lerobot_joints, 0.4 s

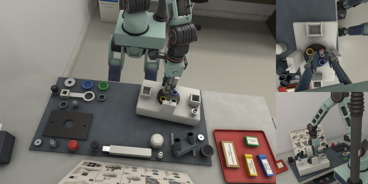R joints -26 16 0 122 0 42 109, 384 174 130, 0 0 -100, -99 -13 0, 30. Torso joints 355. Base. Camera 862 56 767, -56 -1 -83, -9 99 5
{"j1.pos": -25.8, "j2.pos": 16.2, "j3.pos": 0.4, "j4.pos": 121.6, "j5.pos": -0.1, "j6.pos": 42.1, "j7.pos": 108.6, "grip.pos": 22, "t1.pos": 355.5, "forward.pos": 0.0, "left.pos": 0.0, "turn_left.pos": 0.0}

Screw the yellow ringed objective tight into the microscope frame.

{"j1.pos": -25.9, "j2.pos": 14.8, "j3.pos": 0.3, "j4.pos": 121.2, "j5.pos": -0.1, "j6.pos": 43.9, "j7.pos": 108.6, "grip.pos": 28, "t1.pos": 355.5, "forward.pos": 0.0, "left.pos": 0.0, "turn_left.pos": 0.0}
